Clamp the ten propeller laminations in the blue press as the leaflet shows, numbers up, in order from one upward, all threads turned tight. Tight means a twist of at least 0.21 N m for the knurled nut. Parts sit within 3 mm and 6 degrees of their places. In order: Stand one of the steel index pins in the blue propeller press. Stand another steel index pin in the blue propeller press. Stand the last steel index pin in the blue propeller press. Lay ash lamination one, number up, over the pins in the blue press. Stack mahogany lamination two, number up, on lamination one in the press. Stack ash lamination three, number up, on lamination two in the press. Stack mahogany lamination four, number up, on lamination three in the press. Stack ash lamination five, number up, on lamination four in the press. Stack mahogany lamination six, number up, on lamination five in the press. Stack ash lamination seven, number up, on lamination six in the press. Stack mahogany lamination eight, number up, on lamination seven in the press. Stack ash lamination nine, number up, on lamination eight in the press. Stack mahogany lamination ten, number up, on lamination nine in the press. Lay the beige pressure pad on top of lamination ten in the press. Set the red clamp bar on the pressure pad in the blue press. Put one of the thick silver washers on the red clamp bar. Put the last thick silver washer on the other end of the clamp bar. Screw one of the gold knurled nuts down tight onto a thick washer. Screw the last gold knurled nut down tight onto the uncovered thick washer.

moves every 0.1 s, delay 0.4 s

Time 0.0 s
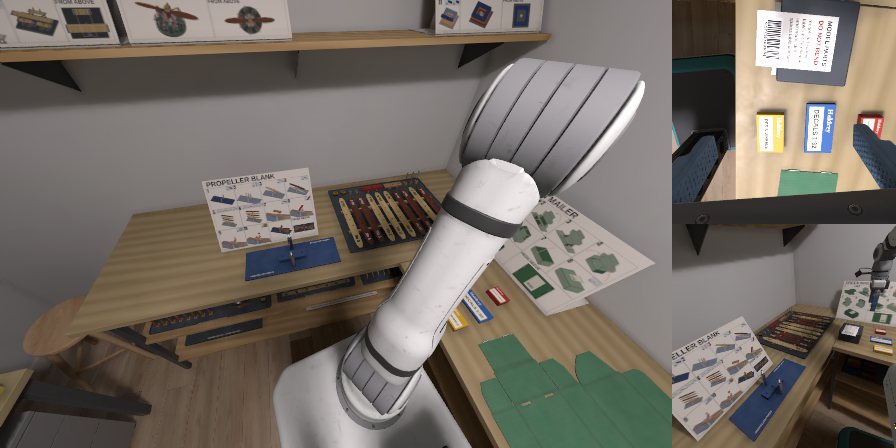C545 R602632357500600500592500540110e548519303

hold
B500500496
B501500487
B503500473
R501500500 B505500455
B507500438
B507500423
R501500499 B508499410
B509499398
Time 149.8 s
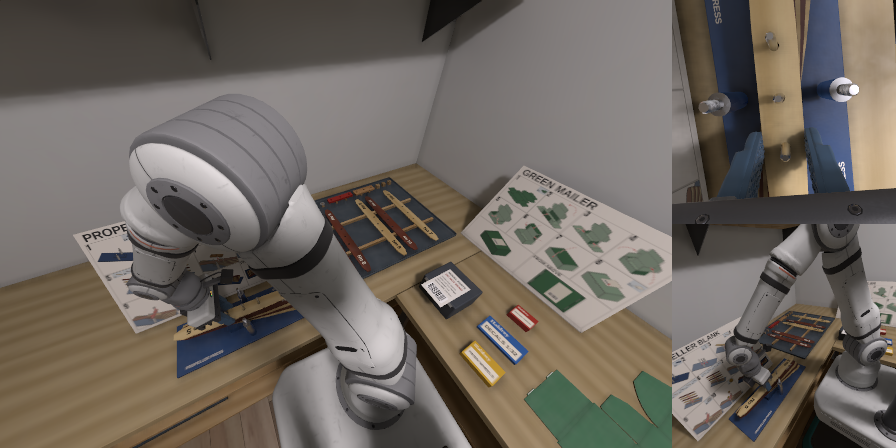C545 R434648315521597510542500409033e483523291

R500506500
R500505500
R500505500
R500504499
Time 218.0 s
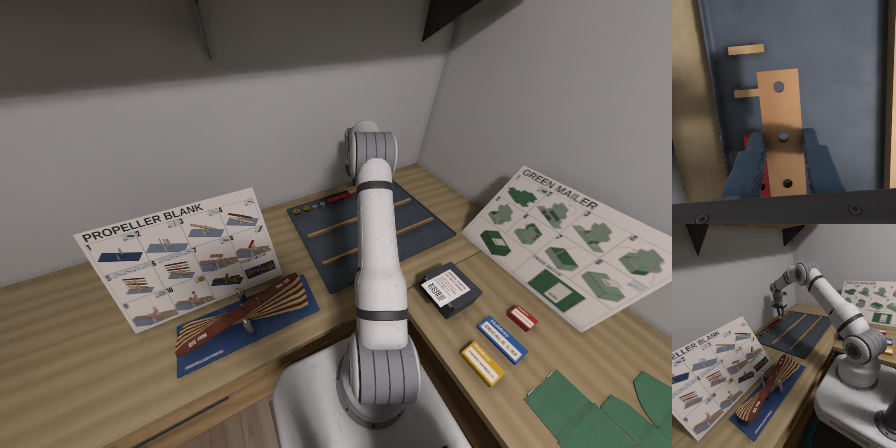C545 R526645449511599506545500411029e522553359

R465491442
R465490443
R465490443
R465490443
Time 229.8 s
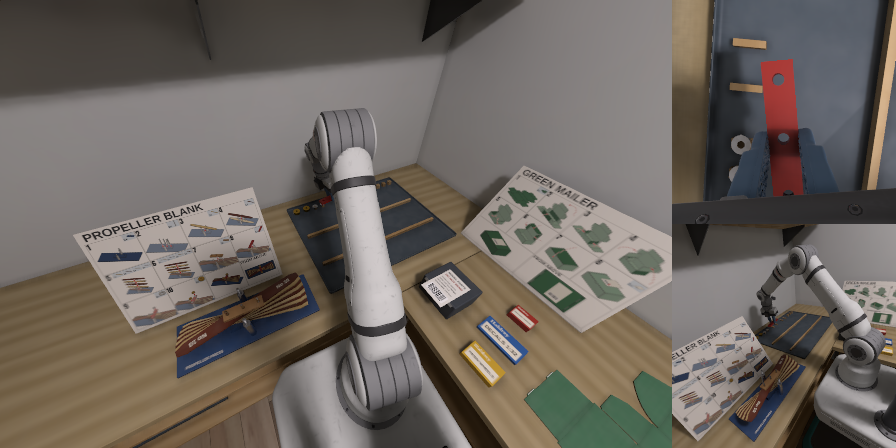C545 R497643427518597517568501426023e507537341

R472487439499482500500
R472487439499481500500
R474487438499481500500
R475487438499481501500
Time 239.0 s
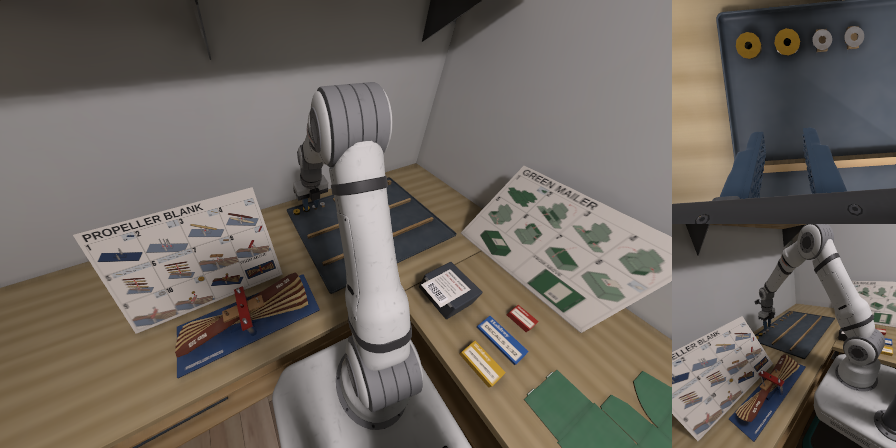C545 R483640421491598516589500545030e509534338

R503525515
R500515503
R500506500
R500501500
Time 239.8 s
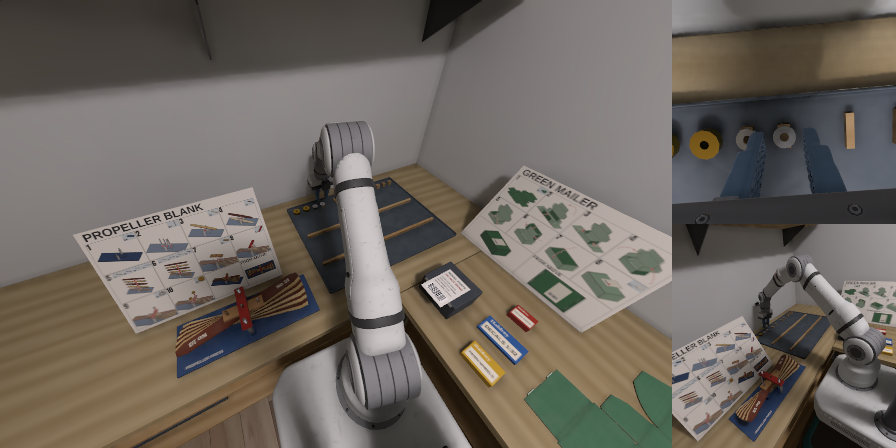C545 R490653446493598516589500545030e510551356

R502517499
R501514499
R500510499
R500505500
hold
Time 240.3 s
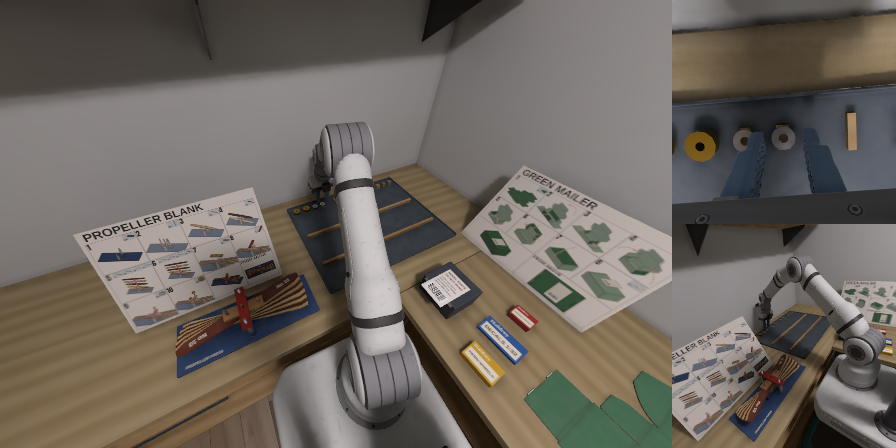C545 R490656445493599516589500545030e510552357

hold
R500500499500500500470
hold
hold
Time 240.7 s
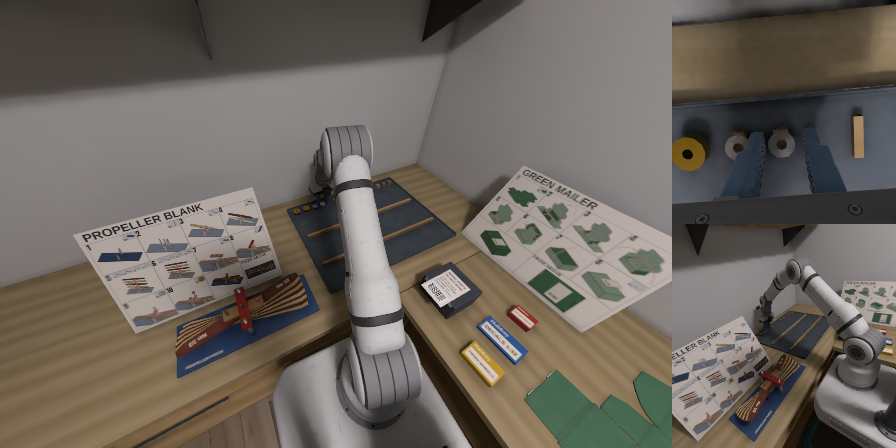C545 R490660445493598516589500545030e509554358

hold
hold
hold
hold
hold
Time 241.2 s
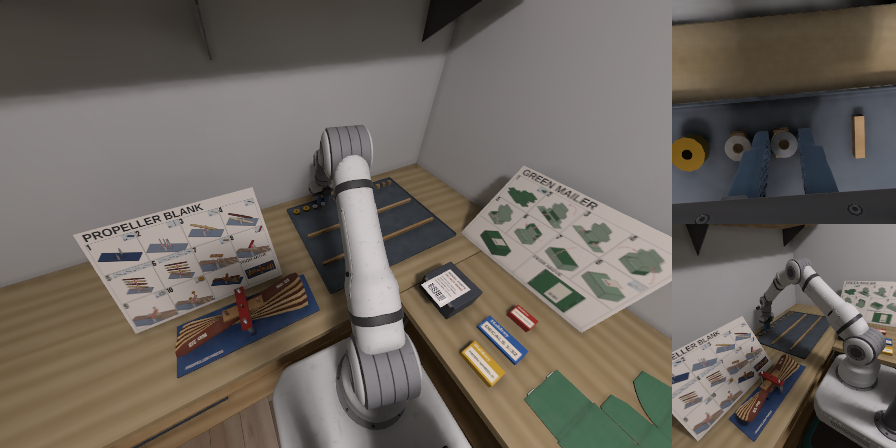C545 R490660445493598516589500545021e509553358

R500490500
R499480498500501500500
R497469487500505500500
R494467472500509500500
R490471454500514500500
R487478441499519500500
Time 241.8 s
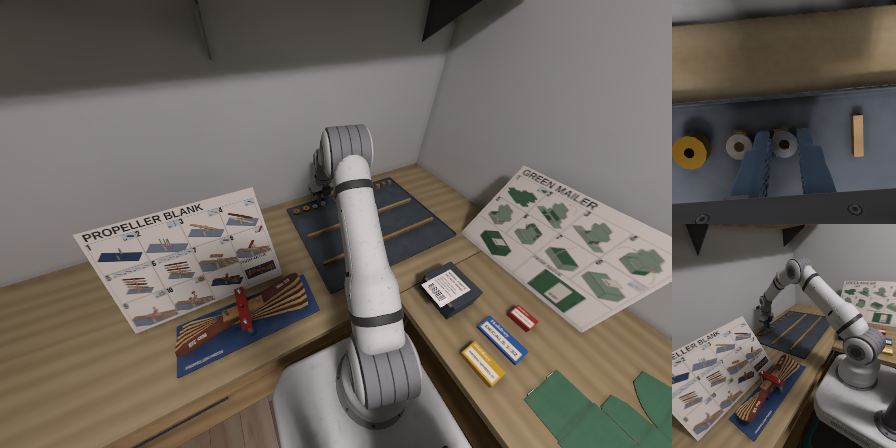C545 R490655445493598516590500544021e510552356

R484484434499521500500
R484486432499522500500
R485487432499522500500
R485487432499522500500
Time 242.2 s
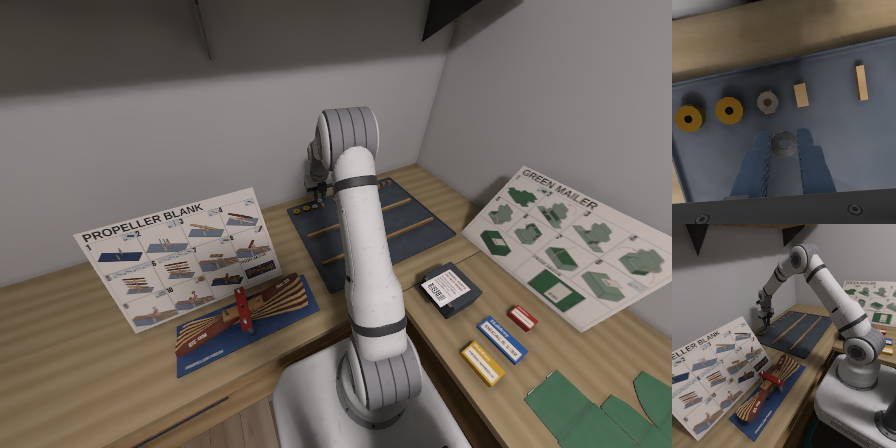C545 R487645429495598517596500527021e508538342

R484486433500522500500
R483486432500522500500
R482486432499522500500
R481488433499522500500
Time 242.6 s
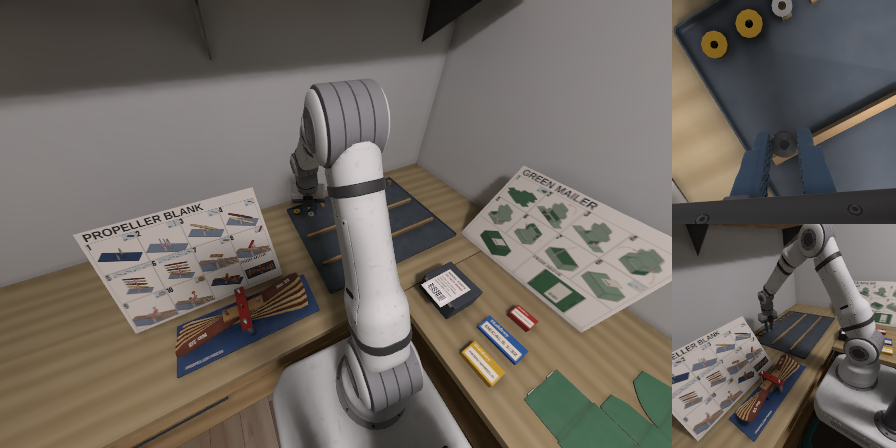C545 R480640402500598517600500497021e507525323

R479489434499522500500
R477491433499522500500
R476491433499523500500
R475492433499523500500
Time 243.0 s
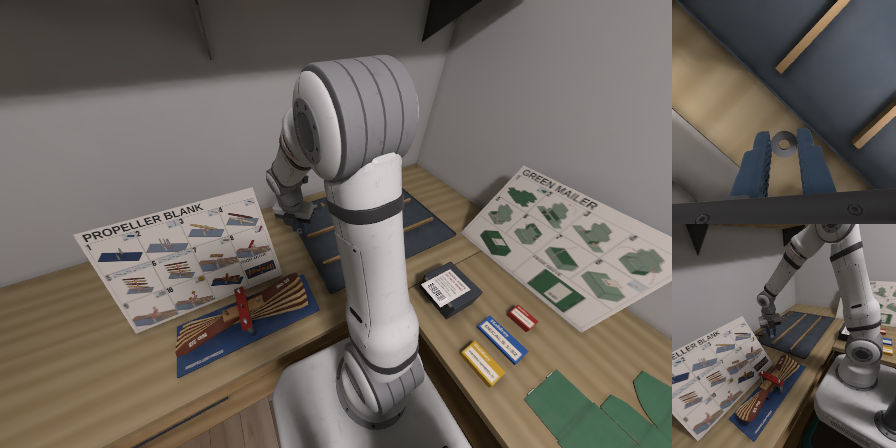C545 R473634375505598517595500467021e509518304

R474491434499523500500
R473490434499522501500
R473490434499522501500
R474493435499522500500
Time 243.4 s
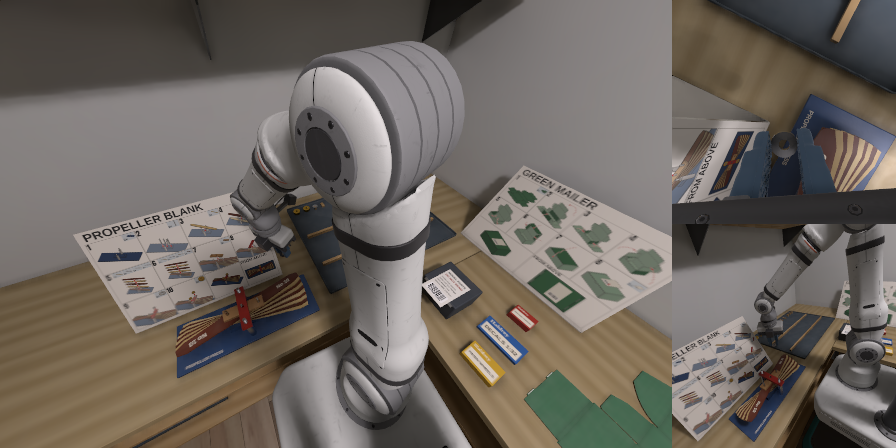C545 R464631349511598514580500440021e512515291

R477501443499520500500
R481510454499516500500
R488517471499510500500
R494520486499505500500
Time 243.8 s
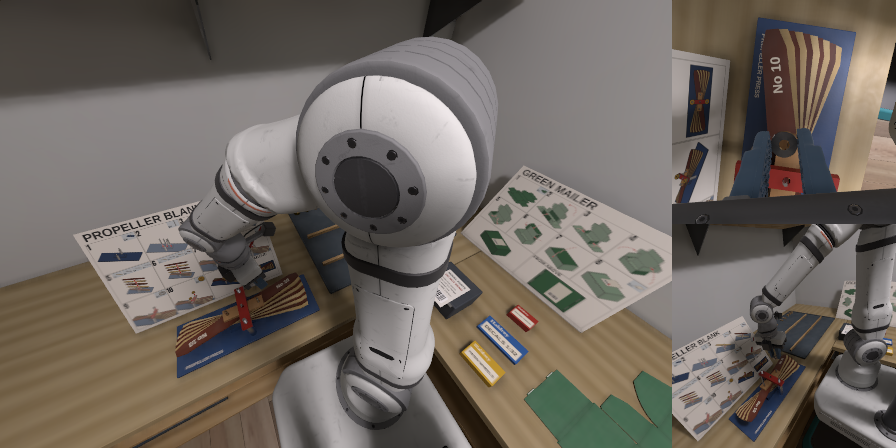C545 R452627320514598510555501417021e513515285

R498514496
R499506499
hold
hold
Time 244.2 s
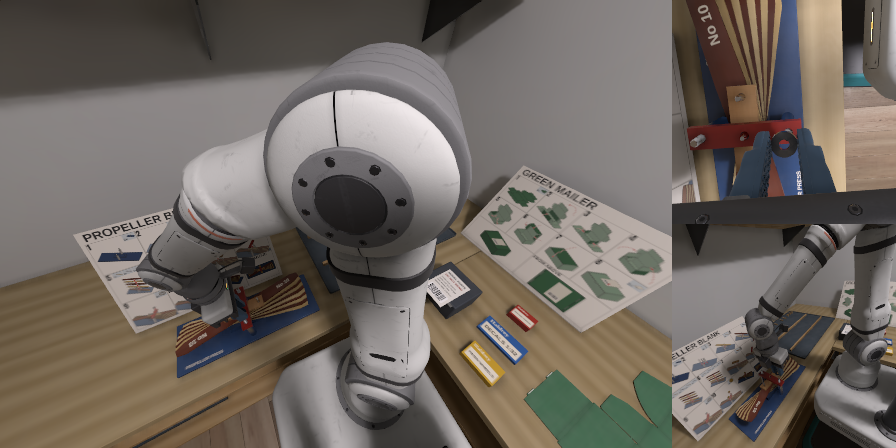C545 R448633309516598508545500411021e508515284

hold
hold
hold
R500502500
R500504500
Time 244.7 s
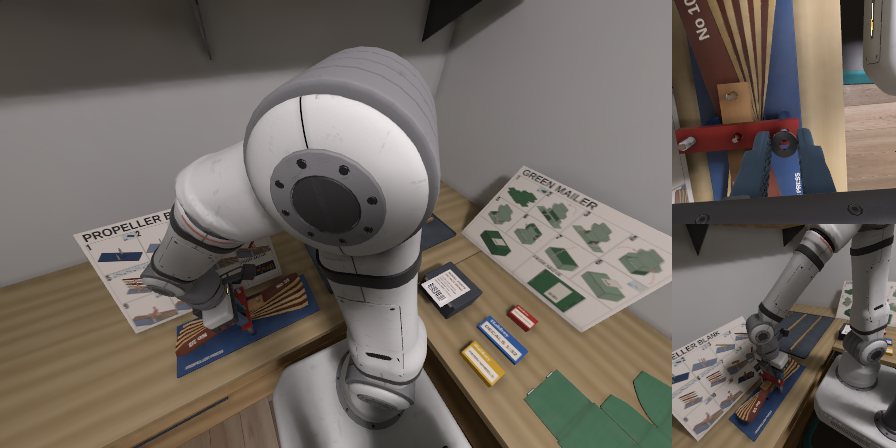C545 R448635309515599508544500410021e506516285

R500505500
R500505500
R500505500
R500505500
R500505500
R500505500
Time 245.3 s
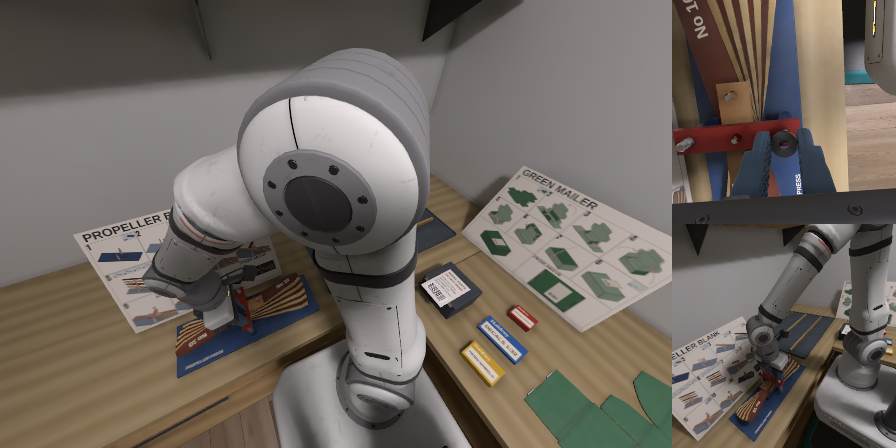C545 R448636309515599508544500410021e505516285

R500506500
R500506500
R500500500
hold
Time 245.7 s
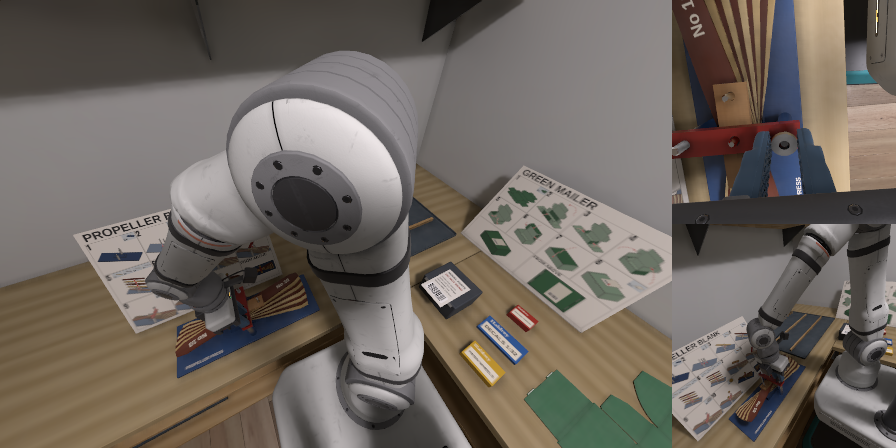C545 R448638309515599508544500410021e503516286

hold
hold
hold
hold
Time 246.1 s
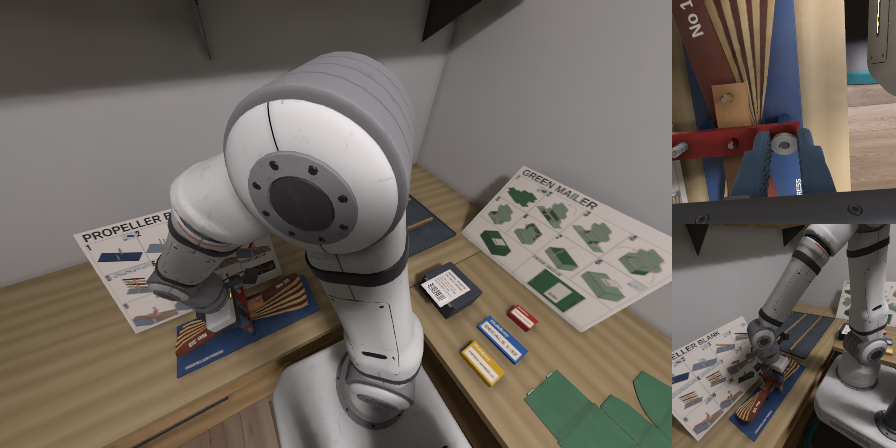C545 R448638309515599508544500410021e504516285

R500501500
R500503500
R500505500
R500507500
R500510500
R499508500
R499504500
R500502500
hold
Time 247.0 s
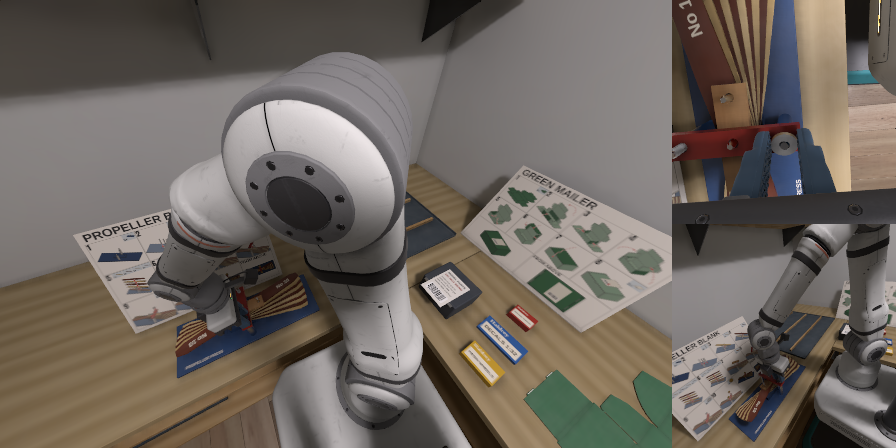C545 R448640309515599508544500410021e502517286

hold
R500500500
hold
hold
